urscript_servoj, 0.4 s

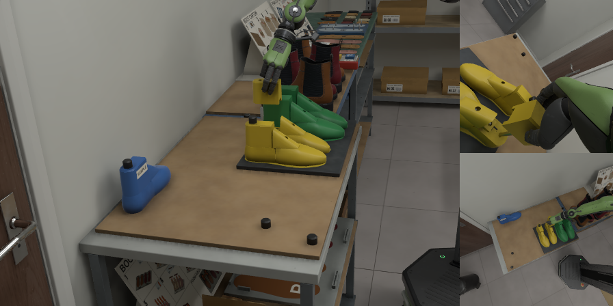R joints -46 128 90 4 93, 572 -456 218, 18 -31 -93, 87 49 0, 34, tips 15 22 124, 24 71 125, 6 72 125, -10 42 56. Torso joints 775. Base. Camera 1766 684 746, -61 -68 -41, -73 68 -7
servoj([-0.7985, 2.2409, 1.5647, 0.0728, 1.6223])
rq_move(164)
set_thumb([0.015, 0.022, 0.124])
set_index([0.024, 0.071, 0.125])
set_middle([0.006, 0.072, 0.125])
set_ring([-0.010, 0.042, 0.056])
set_torso([0.775])
set_base([0.000, 0.000, 0.0000])

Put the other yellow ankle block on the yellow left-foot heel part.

servoj([-0.7960, 2.2440, 1.5627, 0.0752, 1.6255])
rq_move(204)
set_thumb([0.021, 0.067, 0.104])
set_index([0.021, 0.046, 0.117])
set_middle([0.005, 0.048, 0.115])
set_torso([0.744])
